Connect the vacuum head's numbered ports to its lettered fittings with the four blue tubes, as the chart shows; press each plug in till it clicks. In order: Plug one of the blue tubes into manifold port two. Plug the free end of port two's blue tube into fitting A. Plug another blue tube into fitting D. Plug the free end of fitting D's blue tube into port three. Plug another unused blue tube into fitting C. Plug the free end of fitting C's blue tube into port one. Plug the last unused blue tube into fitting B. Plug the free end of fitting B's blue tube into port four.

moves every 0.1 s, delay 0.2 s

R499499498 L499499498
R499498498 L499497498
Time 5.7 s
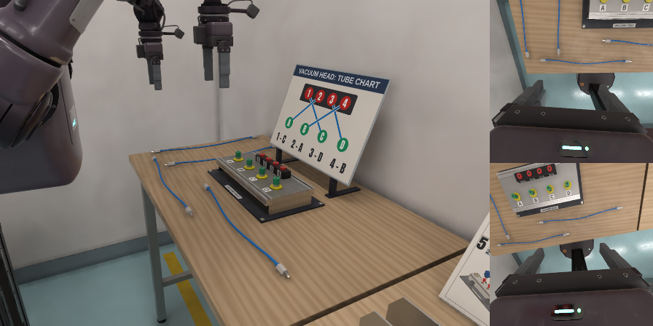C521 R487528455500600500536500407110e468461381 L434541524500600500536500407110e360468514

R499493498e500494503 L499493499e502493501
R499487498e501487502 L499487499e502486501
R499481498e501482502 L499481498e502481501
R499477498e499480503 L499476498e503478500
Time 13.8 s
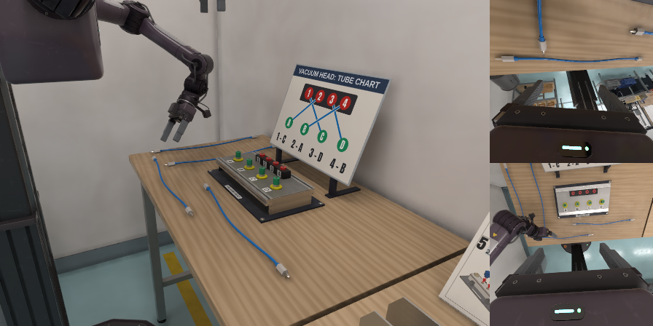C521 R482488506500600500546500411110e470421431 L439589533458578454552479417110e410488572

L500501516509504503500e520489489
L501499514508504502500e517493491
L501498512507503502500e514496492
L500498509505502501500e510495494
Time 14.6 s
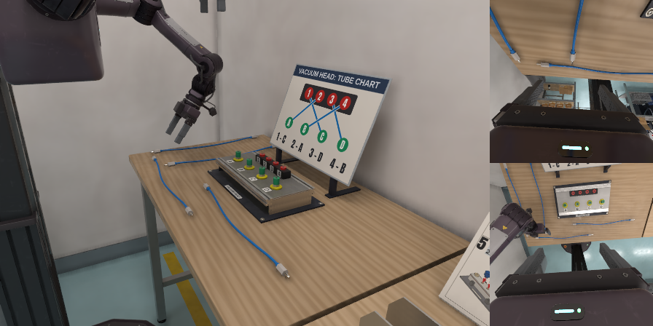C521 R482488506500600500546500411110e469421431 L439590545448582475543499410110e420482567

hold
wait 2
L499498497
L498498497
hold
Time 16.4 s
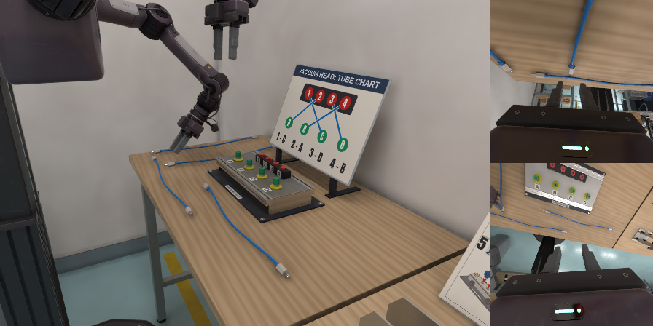C521 R493522475497598478579489439032e481426419 L440602545443576470546500411032e428493559

R515544456492484503500e513516503
R515543457492484503500e519524501
R514543457492484502500e520527500
R514543457492483502500e520530499
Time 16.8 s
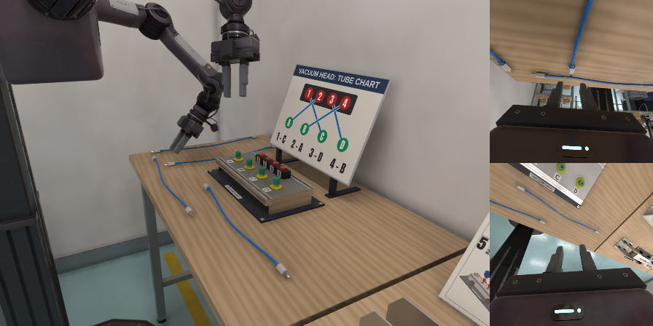C521 R499539458500594467591486460032e485431418 L440602545443576470546500411032e428493559

R514543458492483502500e521534498
R515543458492484502500e519534498
R515543458492484502500e516534498
R515543458492483502500e515538495
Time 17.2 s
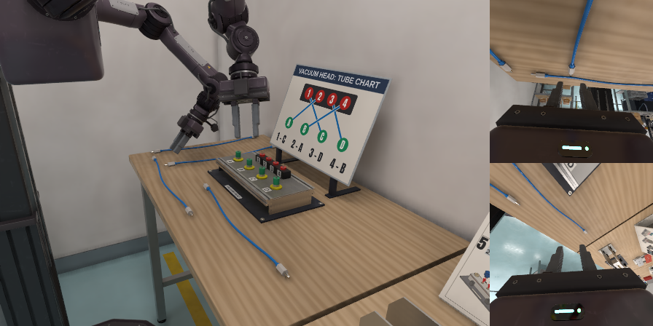C521 R506559439506590456598487486032e495444417 L440602545443577470546500411032e428493559

R515543458492483502500e515544488
R515543459492484502500e513547483
R515543459492484502500e509547483 L499499499
R515541460493484502500e505542483
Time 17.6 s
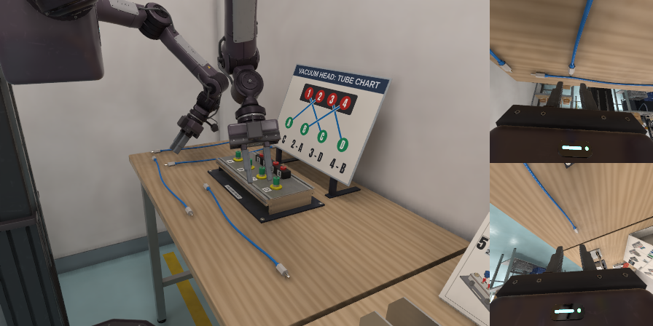C521 R513579421515584448599491513032e502461414 L440602545443577470546500411032e428493559

R514538464494485502500e502539484 Le503501496
R510528474495489501500e500529489
R506516483497493500500e499518494
R503507493e499510497
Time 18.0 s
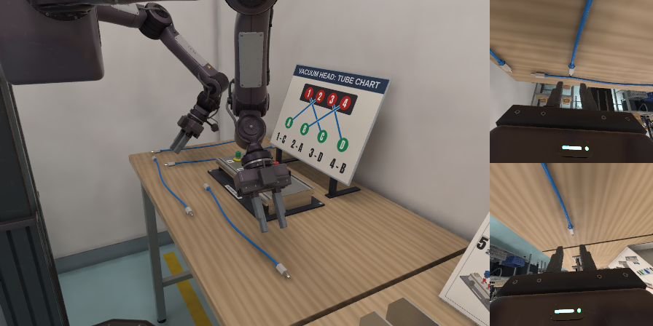C521 R520597403524578443593498537032e504480405 L440602545443577470546500411032e428493559

hold
R499499501500500500500
hold
hold
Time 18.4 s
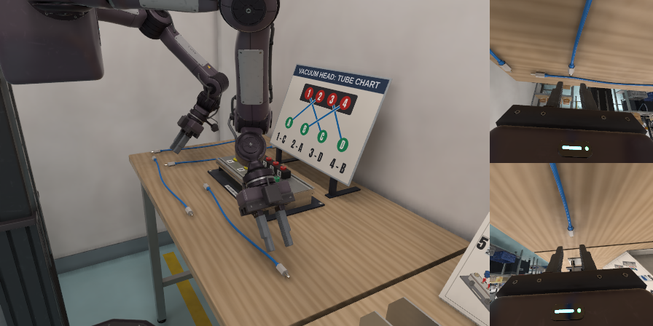C521 R522602399528577442590500543032e504484403 L440602545443577470546500411032e428493559

hold
L498499500
R498498501
hold
R499499500
hold
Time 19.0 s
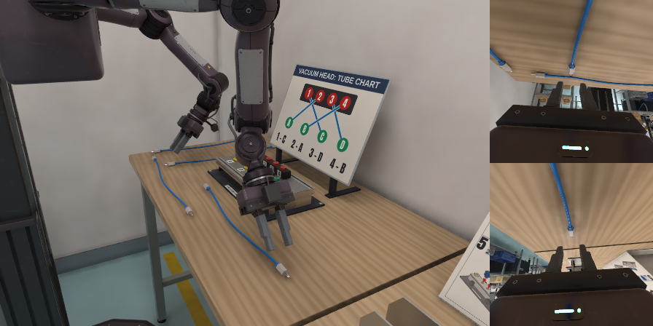C521 R522602399528577442590500543032e504484403 L440602545443576470546500411032e428493559

hold
L496507499
L494515499501501500500
L493519498
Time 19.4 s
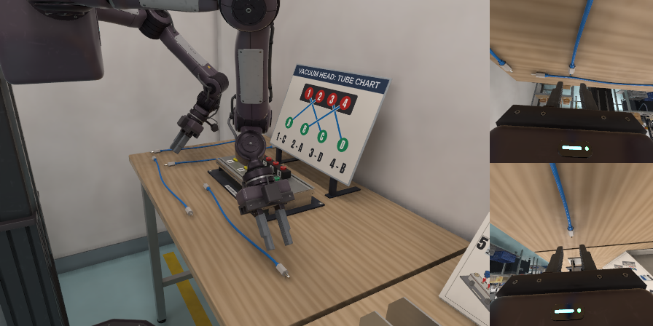C521 R522602399528577442590500543032e504484403 L439603545443576470546500411032e428494559

L493521497
L494518497
L495513498
L497507499
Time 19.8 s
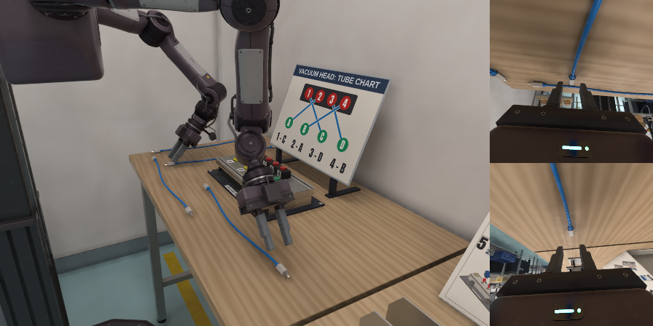C521 R522602399528577442590500543032e504484403 L437611544442576471546500411032e428499557

hold
hold
L498499500500500500468
hold
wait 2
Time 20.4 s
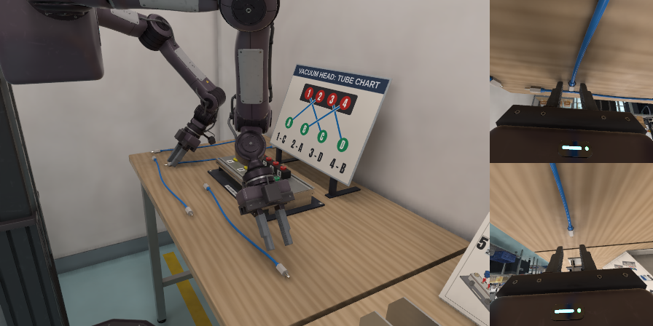C521 R522602399528577442590500543032e504484403 L437614544443577471546500411032e429502555

hold
hold
hold
hold
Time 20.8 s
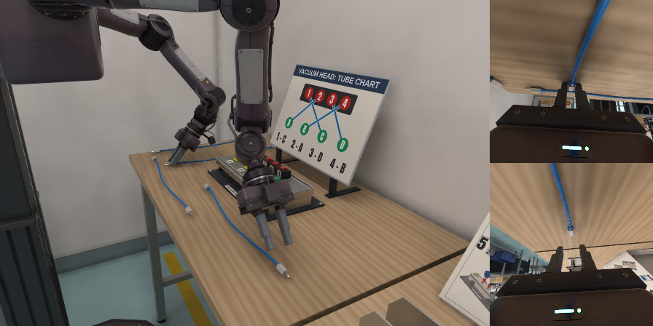C521 R522602399528577442590500543032e504484403 L437614544443577471546500411014e429502555

L499492499501500498500
L498483499503500495500
L498474497505500490500e473475532
L500467494508499485500e462471536
L503469490511499480500
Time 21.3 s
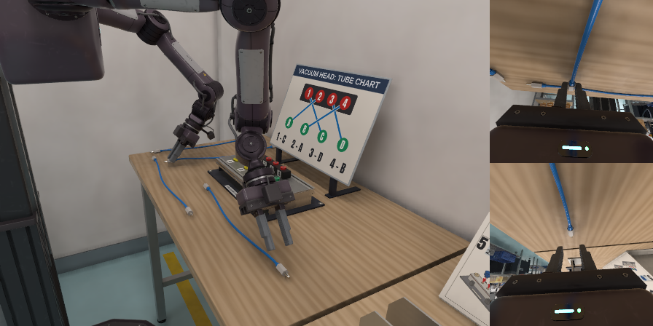C521 R522602399527577442590500543032e504484403 L437609543447581474545501411014e425498560

L505475486512499477500
L506479483513499475500e462491517
L507480482514499474500e465497513
L507481483514499474500
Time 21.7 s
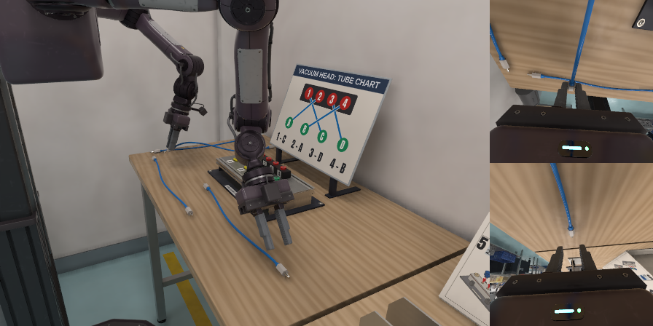C521 R522602399528577442590500543032e504484403 L439597539476596489547502412014e406486574

L507481484514500474500
L508480483514499475500
L510480483514499475500e500517498
L512483485512500479500e503525496
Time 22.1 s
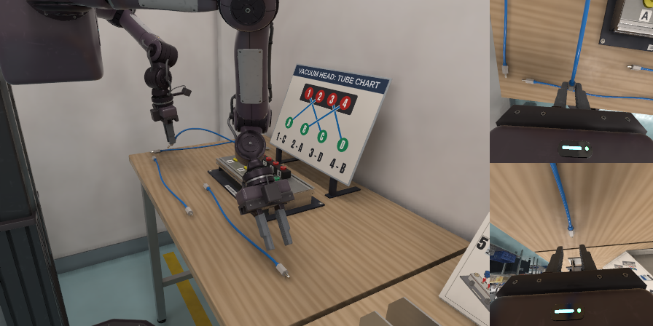C521 R522602399528577442590500543032e504484403 L443587531519597514550502414014e394485578

L511487489508499484500e506521495
L511490491507499487500e510522493
L511490490507500488500e504534490
L514490488506500488500e492547485
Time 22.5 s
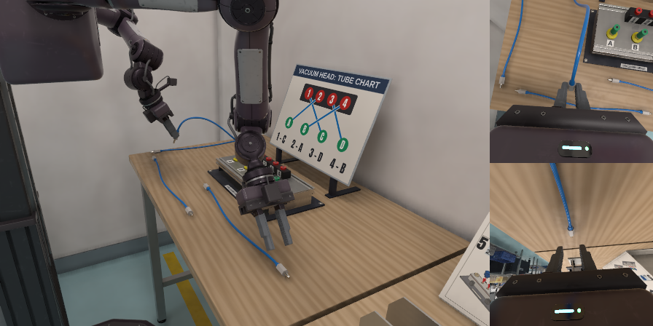C521 R522602399528577442590500543032e504484403 L448581525543586527552501414014e396495576

L519491488506500489500e487554481
L522491488506500489500e492543479
L524491487506499489500e504526484
L531492485506499490500e520510487
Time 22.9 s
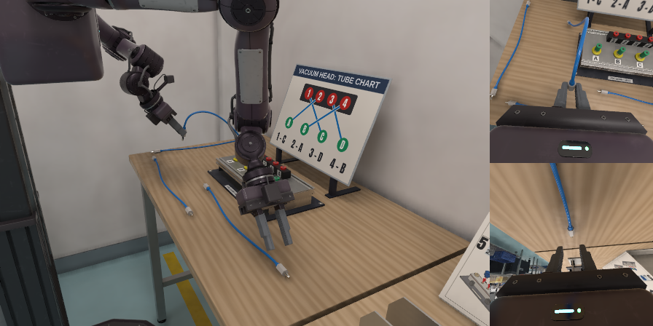C521 R522602399528577442590500543032e504484403 L456577521556575535552501414014e392516568

L544494483505500492500e538497489
L553498482503500495500e545491490
L557501484e542490488
L556502485499501499500e539490485
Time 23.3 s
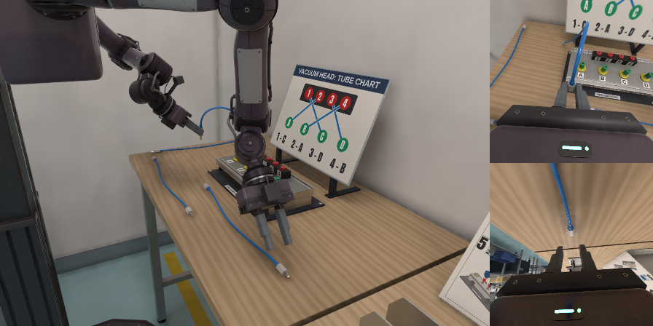C521 R522602399528577442590500543032e504484403 L472576515564565541553501415014e400519564

L556501485e540490481
L555502485e540489477
L555503486
L550506490
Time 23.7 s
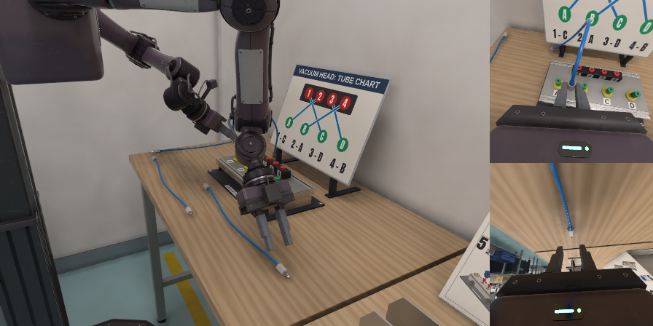C521 R522602399528577442590500543032e504484403 L498577509564565541553501415014e417517556

L542511497
L531514502
L519513506500501499500
L509510506
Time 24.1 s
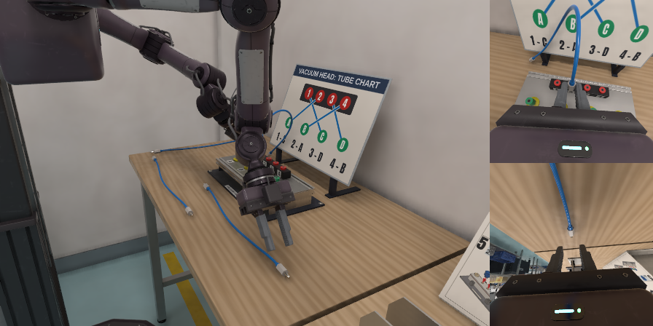C521 R522602399528577442590500543032e504484403 L519582506564565541553501415014e431513546

L502504504
hold
hold
hold
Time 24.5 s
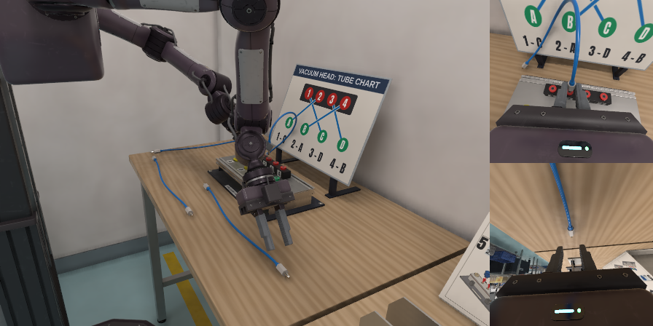C521 R522602399528577442590500543032e504484403 L523585508565564541553500415014e434510543

hold
hold
L499499501
L498499502
L498499501
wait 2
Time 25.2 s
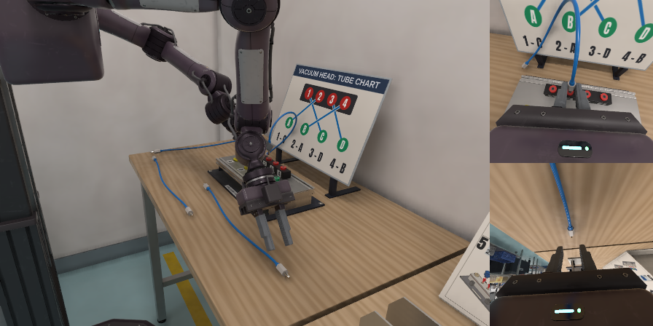C521 R522602399528577442590500543032e504484403 L523586508565564541553500415014e434510544

L499503501e504497496
L500506501
L500506501
L498507501
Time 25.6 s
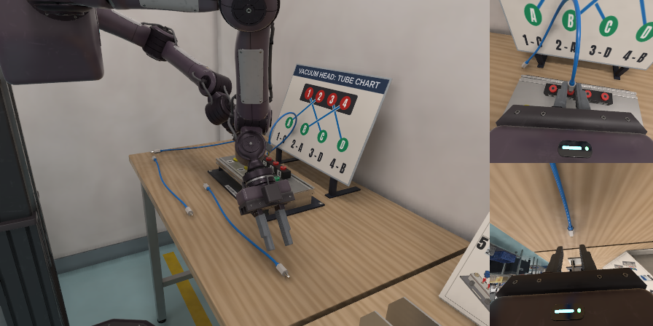C521 R522602399528577442590500543032e504484403 L523587508565564541553500415014e435510543

L498507500
L498505500
L498503500
hold
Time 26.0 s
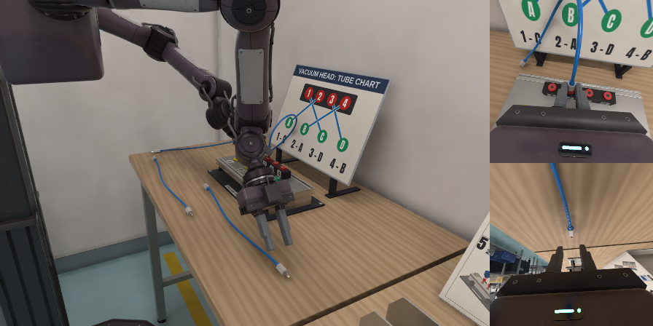C521 R522602399528577442590500543032e504484403 L523590508565564541553501415014e435510542

hold
hold
L498504500
L499507501
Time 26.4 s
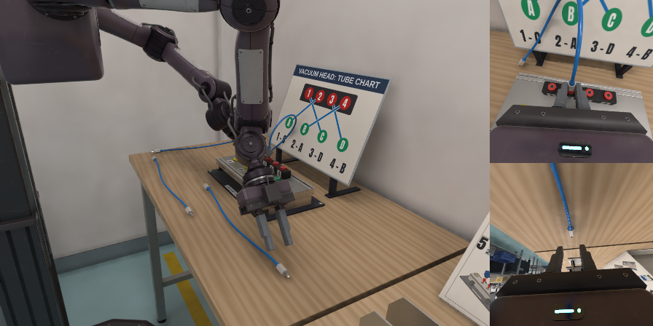C521 R522602399528577442590500543032e504484403 L523590508565564541553501415014e435510542

L499508501
L499510501
L499511501
L499509501
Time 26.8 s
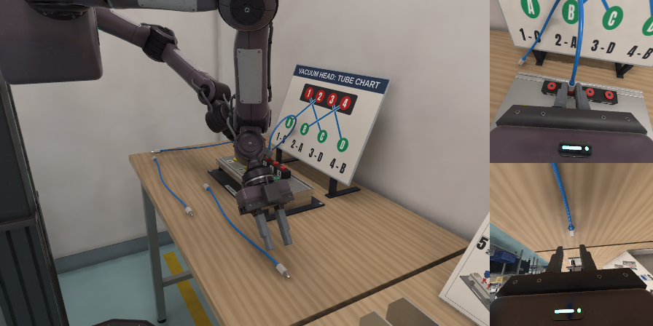C521 R521602399528577442590500543032e504484403 L523592508566563541553500415014e436511541

hold
hold
L499504501
L499501501
L499499500
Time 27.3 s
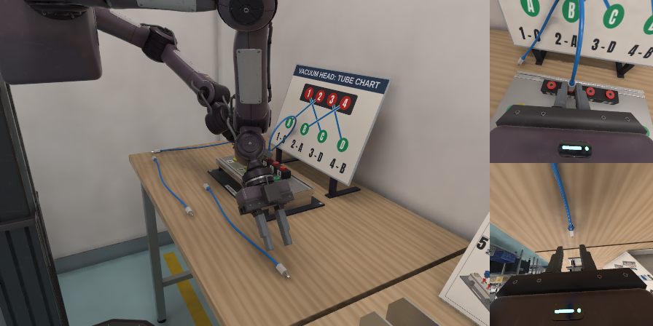C521 R522602399528577442590500543032e504484404 L523592508566563541553500415014e436511540

L499497500
hold
hold
L498497500500500499514
